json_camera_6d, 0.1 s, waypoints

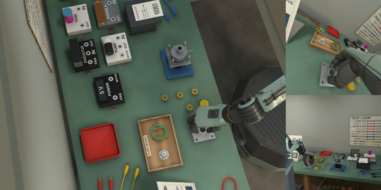R 226 128 1627, -1 35 94, -98 -18 6, 26, tips 20 33 148, 31 79 150, 8 78 149, -13 52 67. Base. Camera 1591, 1 -35 -94
{"arm": {"position": [0.226, 0.128, 1.627], "rotation": [-0.186, 0.919, -0.348, -0.983, -0.177, 0.058], "gripper": 0.026, "thumb": [0.020, 0.033, 0.148], "index": [0.031, 0.079, 0.150], "middle": [0.008, 0.078, 0.149], "ring": [-0.013, 0.052, 0.067]}, "base": [0.000, 0.000, 0.000]}

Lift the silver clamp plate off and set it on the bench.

{"arm": {"position": [0.226, 0.128, 1.626], "rotation": [-0.187, 0.918, -0.351, -0.982, -0.177, 0.060], "gripper": 0.012, "thumb": [0.021, 0.047, 0.145], "index": [0.030, 0.072, 0.148], "middle": [0.007, 0.071, 0.147], "ring": [-0.013, 0.052, 0.067]}, "base": [0.000, 0.000, -0.001]}
